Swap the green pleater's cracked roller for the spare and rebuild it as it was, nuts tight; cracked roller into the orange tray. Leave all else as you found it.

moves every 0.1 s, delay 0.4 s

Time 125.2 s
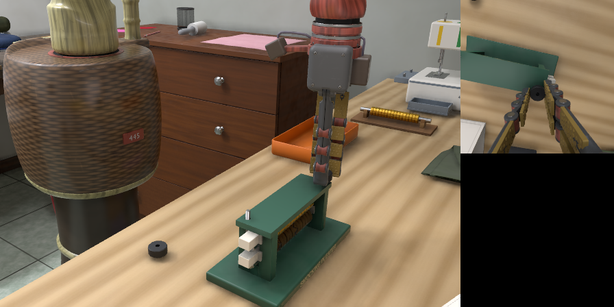C521 R535565399500600500524500597025e471443467

R498498502500444500500
R498498502500444501500
R498498502500444500500
R498498502500443500500
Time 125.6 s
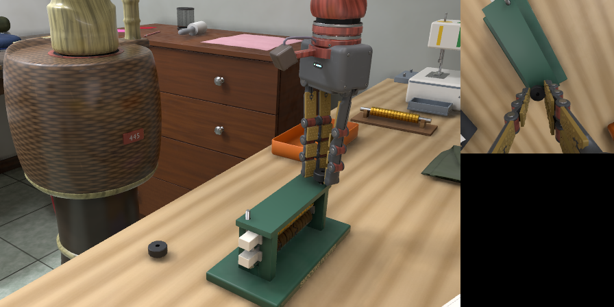C521 R535564399501600500444501583025e471443466

R498498501500443500500
R498498501500447500510
R498498501500465500500
R498498501500488500500
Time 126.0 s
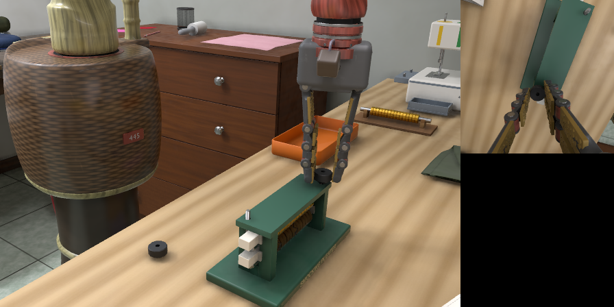C521 R535564399501600500401501515025e471443467

R498498501500517500500
R498498501500540501500
R498498501500550500500
R499498500500552500500
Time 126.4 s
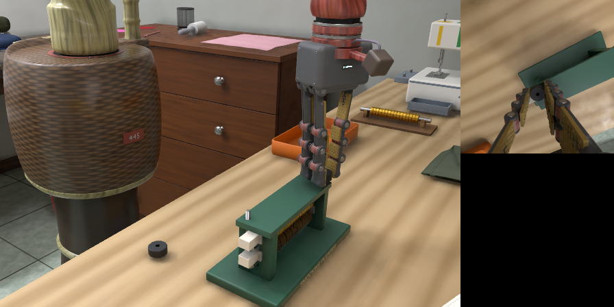C521 R535564400500600500415500447025e471443467

R499498500500552500500
R500499500500552500500
R499499500500551500500
R499498501500551500500
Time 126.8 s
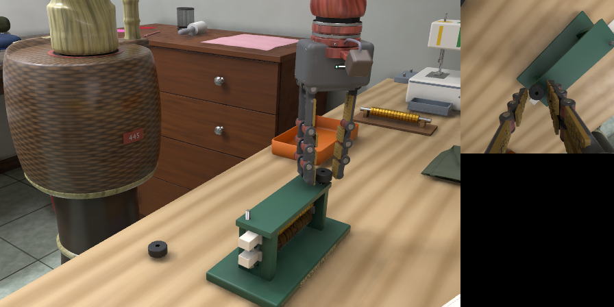C521 R534564400500600500401500489035e471443467

R499498501500552500500
R499498501500552500500
R499498500500552500500
R499498500500551500500
